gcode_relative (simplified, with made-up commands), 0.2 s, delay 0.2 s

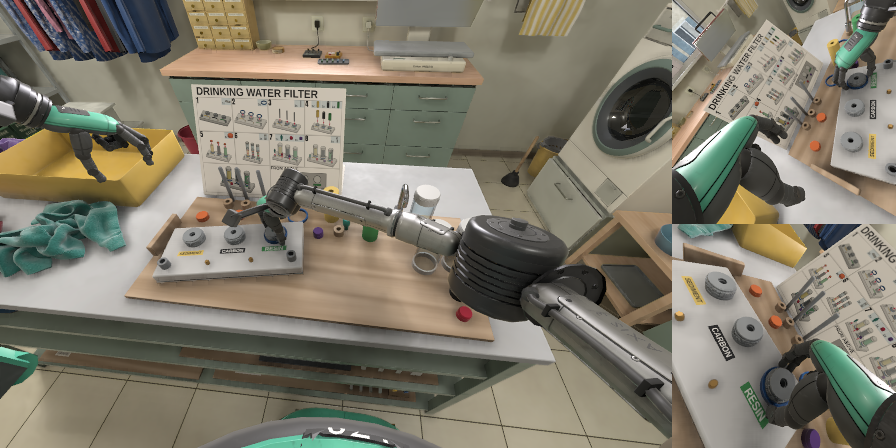R 500 218 906, 0 0 -100, 76 65 0, 58, tips 15 8 124, 24 81 126, 6 81 125, -10 42 56, -23 41 51. L 497 514 1076, 0 0 -100, -80 60 0, 75, tips 15 -1 124, 24 -91 126, 6 -92 125, -10 -40 66, -21 -39 60. Base. Head 7 45. Camera 99 10 1391, 67 9 -74, 12 -99 -1

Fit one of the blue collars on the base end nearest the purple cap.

T1 G91 G1 X0.0 Y0.1 Z21.6 A0.0 B0.0 C0.0 S70.5
T1 M100 (index) 0.0 -0.5 -0.1
T1 M100 (ring) 0.0 -0.1 4.5
T1 M100 (little) 0.1 1.0 -0.8
T2 G91 G1 X11.6 Y-41.7 Z-15.4 A0.2 B0.2 C-2.7 S64.4
T2 M100 (thumb) 0.0 1.5 -0.2
T2 M100 (index) -0.5 0.1 0.1
T2 M100 (middle) 1.0 -0.7 0.0
T2 M100 (ring) 0.0 0.3 -0.1
T2 M100 (little) -0.2 0.2 -0.1
